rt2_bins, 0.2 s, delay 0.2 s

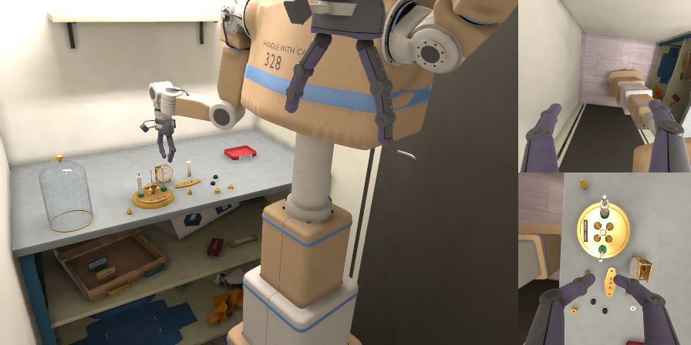R 114 -590 950, -1 0 -100, -2 -100 0, 26, tips 0 -22 146, 0 21 146. L 332 308 1368, 0 0 -100, 0 -100 0, 126, tips 0 75 146, 0 -74 147. Base. Camera 706 600 1507, -59 -68 -43, -76 64 4

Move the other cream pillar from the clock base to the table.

0 159 129 128 128 128 128 202 128 128 128 128 128 128 128 128 128 128 128 128 0 128 128 128 128 128 128 128 128 128
